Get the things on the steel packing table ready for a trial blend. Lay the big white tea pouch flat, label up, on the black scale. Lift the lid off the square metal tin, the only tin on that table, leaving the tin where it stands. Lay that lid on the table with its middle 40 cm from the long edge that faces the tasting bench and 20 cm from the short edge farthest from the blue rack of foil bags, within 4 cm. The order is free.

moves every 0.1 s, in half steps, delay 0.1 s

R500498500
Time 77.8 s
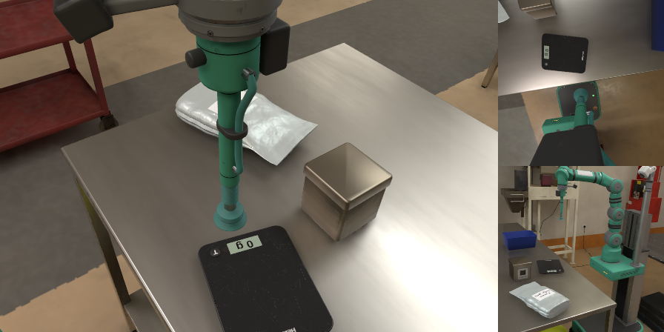C544 R494581322500600500558500418040e406519287

R499504510
R500512528502502500500
R500522552502506500500
R498530576502508498500
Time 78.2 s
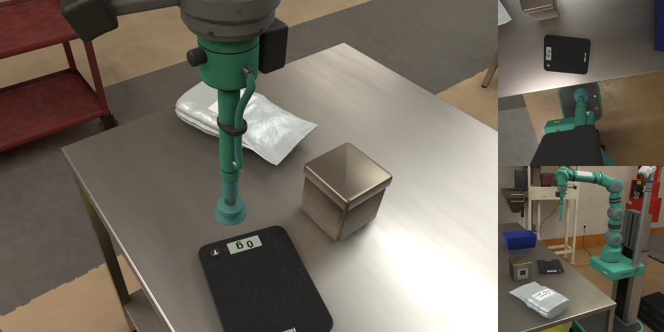C544 R494583328500600501556501417040e408519288

R497536592504510498500
R497538596506512498500
R498538598506512498500
R498538598506512498500
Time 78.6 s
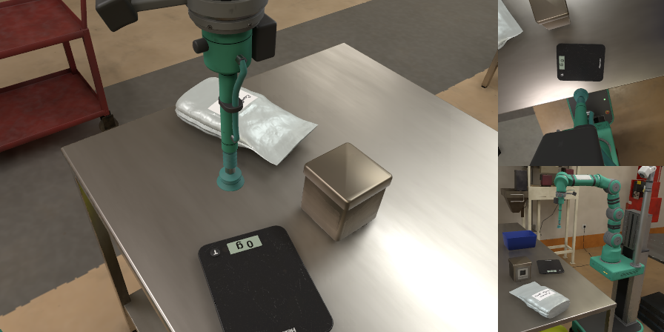C544 R494592349501600503549502413040e413521293

R496540598506512498500
R496540598508514499500
R496538598508514499500
R498538598508514499500
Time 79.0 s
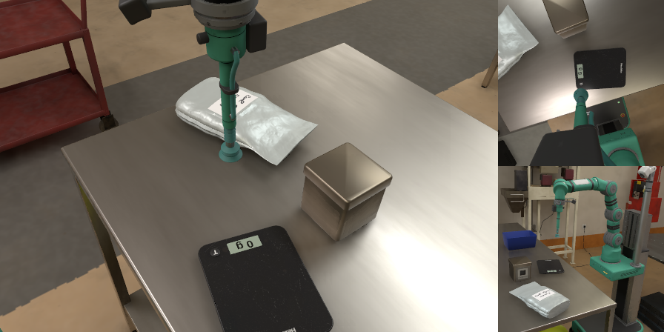C544 R493601371503600506540505408040e419524302

R498540598508514499500
R496538598508512499500
R496538598506512498500
R496540598506514498500
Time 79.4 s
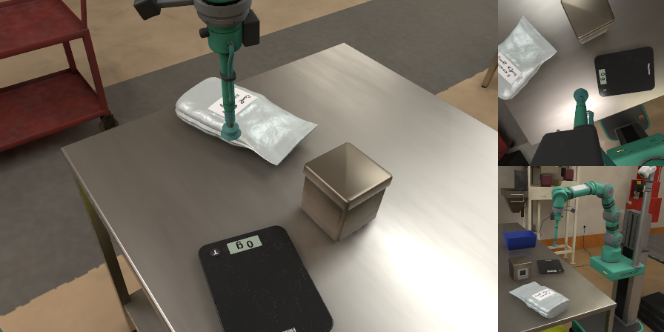C544 R492610392504599509531507405040e425529314

R499540596508514497500
R499538596508514497500
R497538596508512499500
R496538598506512498500
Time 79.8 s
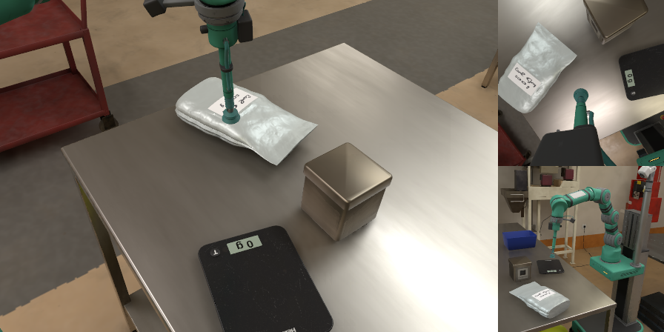C544 R492619414507599512521511403040e430536327

R498538598506512498500
R498538598508512499500
R499538596508510499500
R497536596506510496500
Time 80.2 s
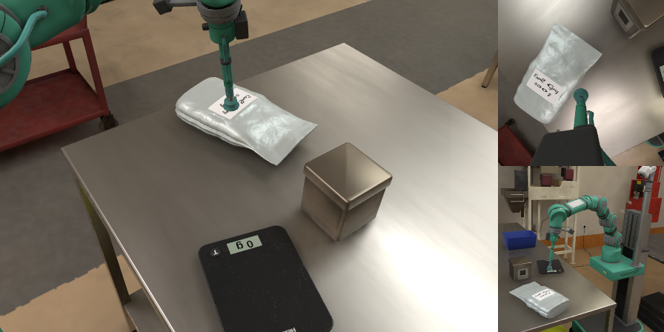C544 R491628436508599515512514402040e434548343

R497534586504508498500
R496528572
R501522562504500498500
R500518554
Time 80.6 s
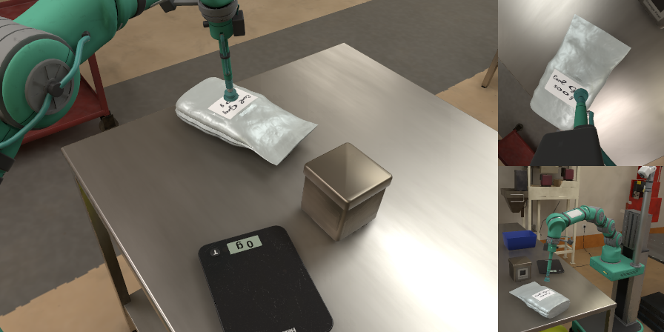C544 R491635453510598516509515402040e437564356

R498516546
R500510530
R499502512
hold
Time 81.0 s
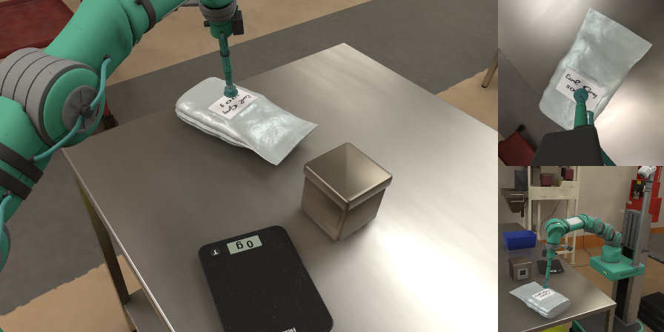C544 R491638460510598517509516402040e439575363

hold
hold
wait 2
R500494496
R500494494
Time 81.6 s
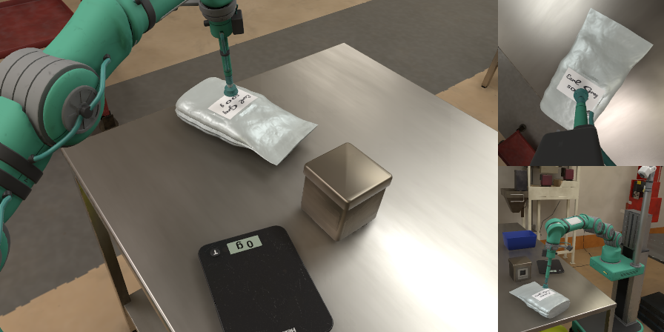C544 R491638460510598517509516402040e439574362

hold
hold
hold
R500508500500502500460
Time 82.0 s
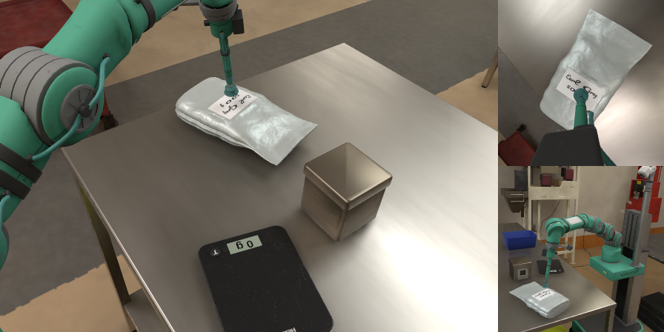C544 R491637460510598517509516402040e439574362

R500520502
R500532504
R500532502
R500528500
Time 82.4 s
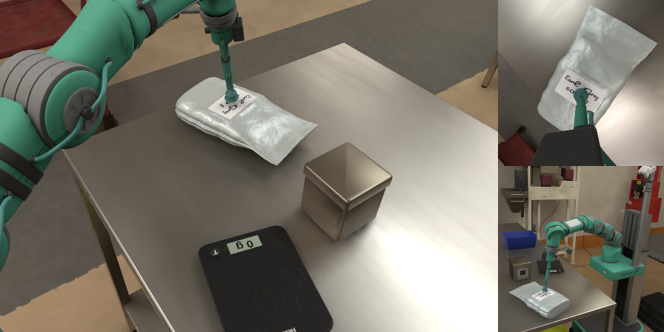C544 R491644461510598516508516402000e439576363

R500516500
R500508498
hold
hold
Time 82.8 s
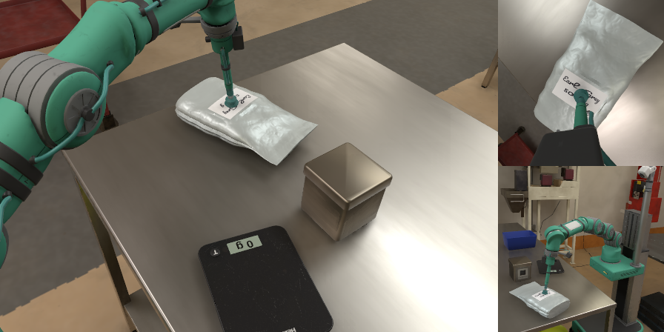C544 R491647461510598516508516402000e439576363

R500496500
hold
hold
R504498504
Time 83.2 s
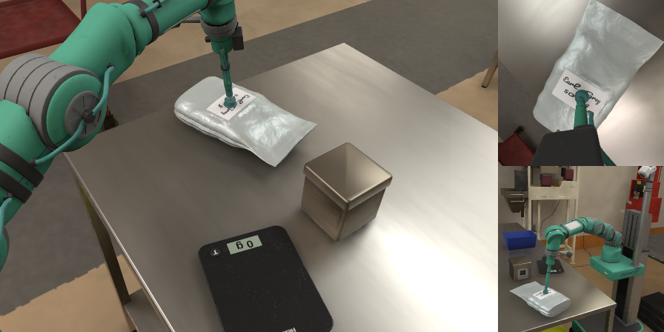C544 R491647461509598516508515402000e439577363

R503498508
hold
R504498506
hold
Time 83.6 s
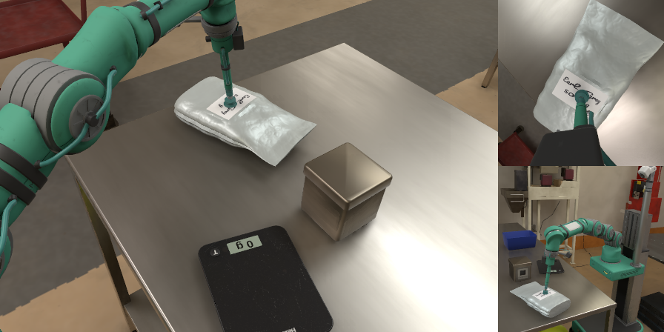C544 R491647461509598516508515401000e439579364

hold
R504486502
R502474500
R500456498
R498448496
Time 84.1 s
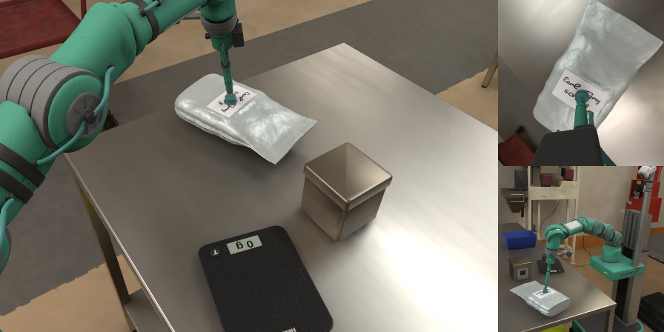C544 R491643461510598517508516402000e439577363

R498452496
R500464498
R500478500
hold
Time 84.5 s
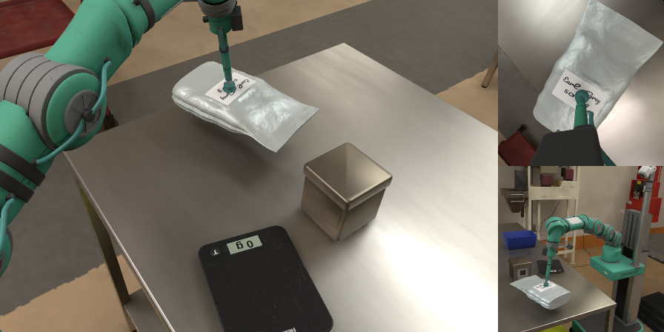C544 R490635460510598517508516402000e439577364

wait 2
R502496500
R502496498
R497494486502494500500
R490490473502486500500
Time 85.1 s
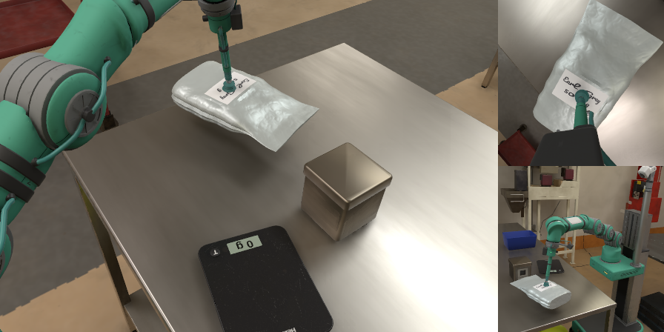C544 R490636460510598517509516402000e438573362

R485484463500482498500
R481488454500476498500
R480490450500472500500
R478488442500470500500
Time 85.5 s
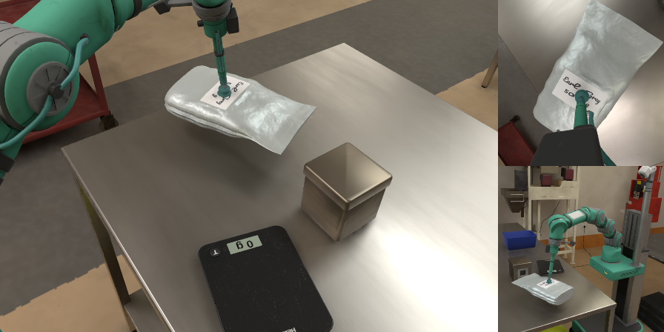C544 R486634450507598519527517405000e434557351

R477490440498466500500
R477490438498464500500
R479492440500464502500
R483492440500464500500
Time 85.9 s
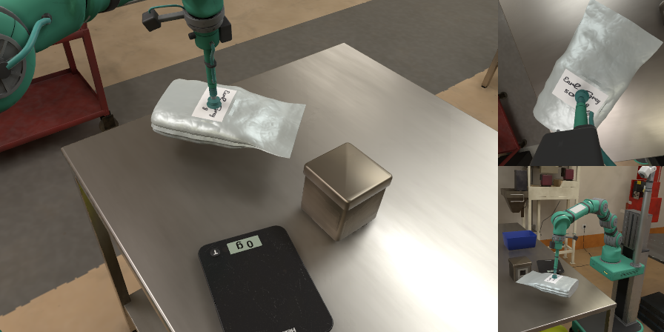C544 R481633438502598520549516414000e431545339

R485492441500464500500
R484492445498464500500
R486494445498464500500
R488494443500464500500
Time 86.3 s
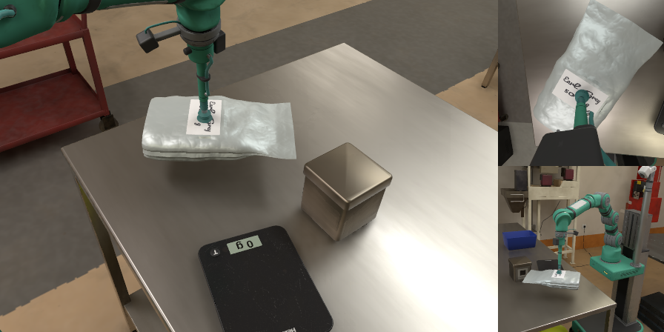C544 R477632426497598520571516431000e428538331

R490492443500464500500
R494494445500464500500
R496496446500464500500
R498496444500464500500
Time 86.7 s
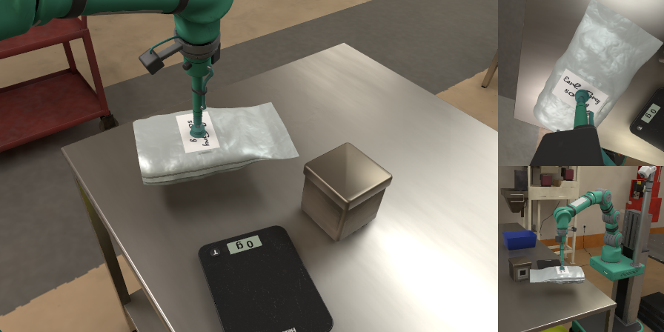C544 R475631412491598518589516457000e427534323

R500494444500464500500
R502494446498464500500
R504496446498466500500
R508496446500464500500
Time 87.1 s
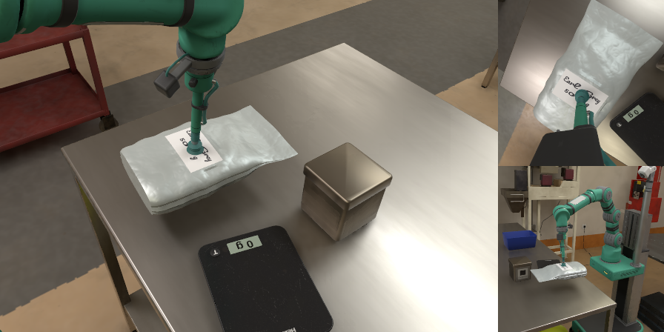C544 R475631400487598514597515482000e426531318

R512496445500464502500
R516496447500464502500
R518496447500464500500
R518496447500464500500
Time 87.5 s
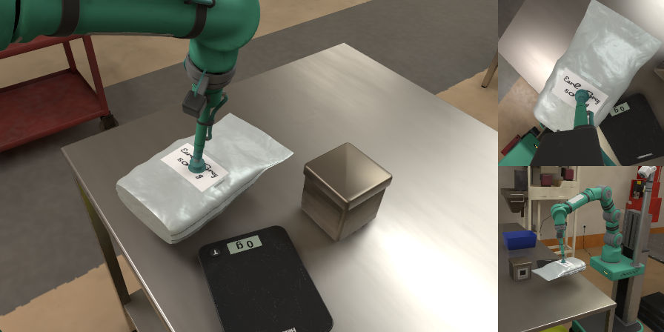C544 R478631388483598510598516510000e427530314

R520496447500464500500
R526498448500464500500
R528498448500464500500
R530498448500464500500
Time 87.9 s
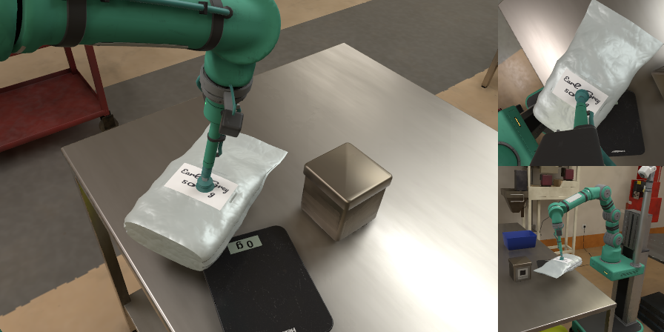C544 R483631378481598506593516534000e429530311

R532498450500464500500
R536500449498464500500
R538500449500464500500
R540500449500464500500
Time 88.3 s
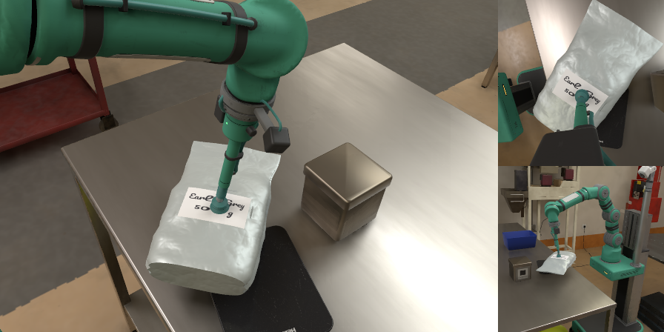C544 R491632365481598500578516561000e432530309

R542502447500464500500
R544504447500464500500
R548506446500464500500
R553510444498470500500
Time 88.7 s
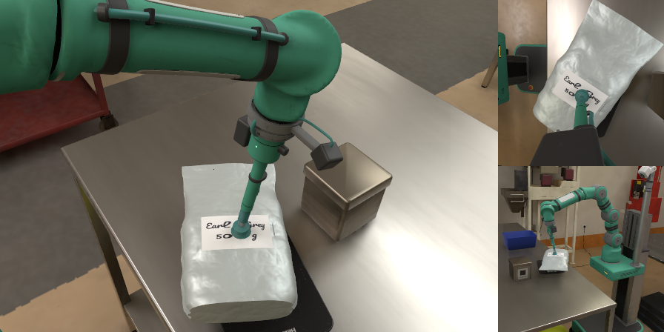C544 R501633353482598495558515580000e436532308

R555516442498478500500
R546524449500486500500
R531532464
R516530481
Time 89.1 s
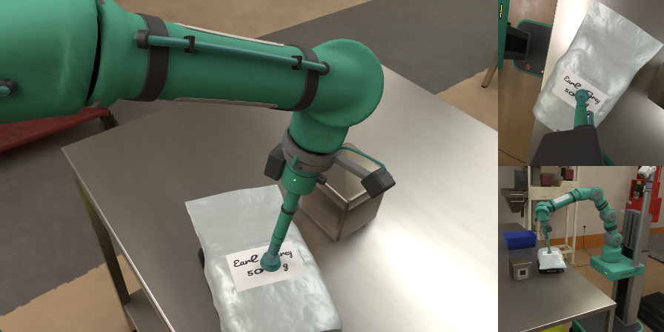C544 R510639343483598492548515586000e442534306

R506524494
R502512500
hold
hold
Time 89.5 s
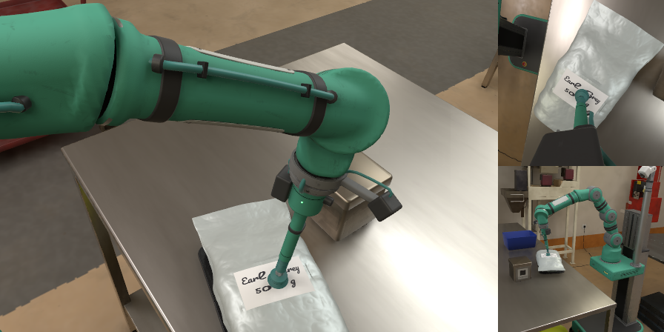C544 R511642342485599493549514586000e442534306

R500506500498500506530
hold
hold
hold
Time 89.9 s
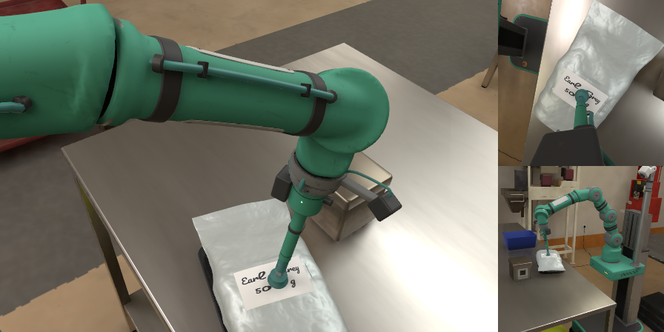C544 R511642342484598492549515586040e443535307

hold
hold
R498494498
R500476500504500498500
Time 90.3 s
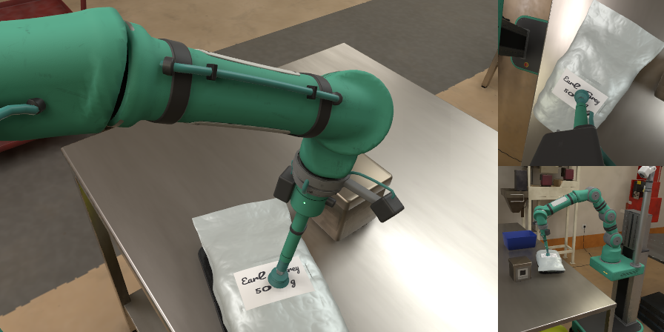C544 R511642342482598492548516586040e444535307

R504456504508502495500
R513436515513502493500
R527432534515502491500
R544444556519502489500
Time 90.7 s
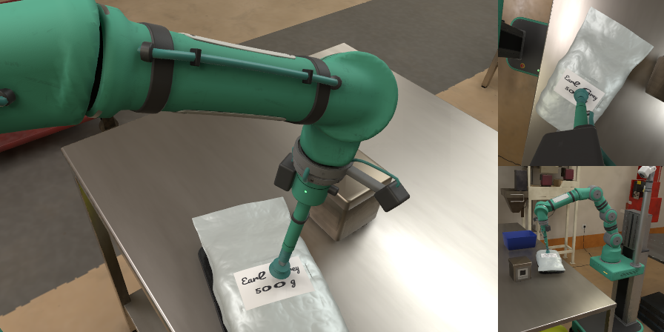C544 R514631346487599500550506586040e440532304

R555462568521502488500
R562478575521502486500
R564488579523502486500
R564494579523502486500
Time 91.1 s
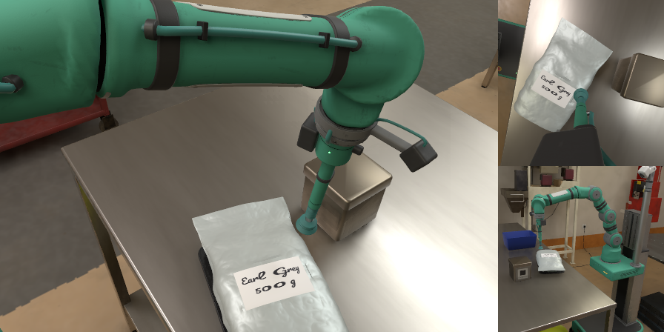C544 R527625362497599516551488585040e445535307

R564498575521502488500
R560498575519502489500
R553498566515500491500
R540496549
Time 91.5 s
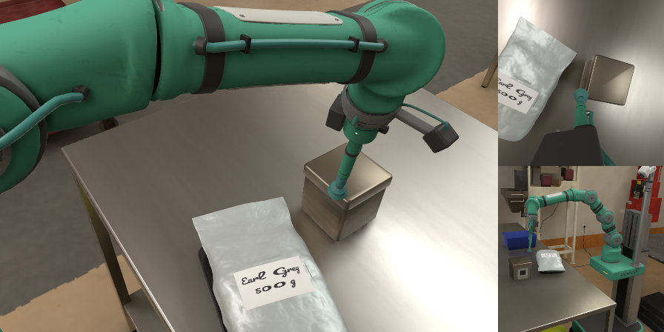C544 R539625377503596527551475583040e453542312

R526498530
R511498515
hold
hold
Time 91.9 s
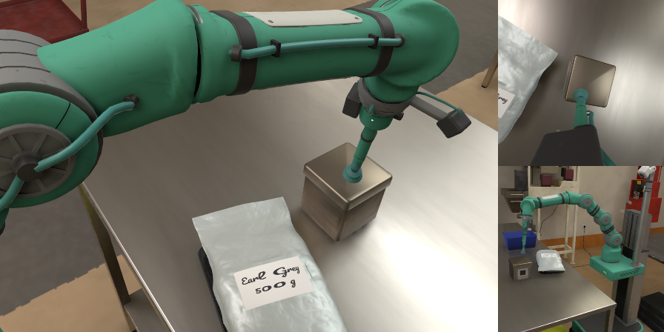C544 R544625383504596529550473582040e456546315

hold
hold
hold
R498496496
R496496494
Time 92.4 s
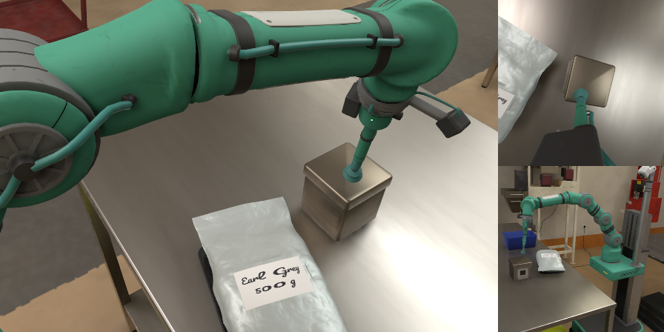C544 R544625383505596529550473582040e456545315

hold
hold
hold
R498510498500500500460
R498522498
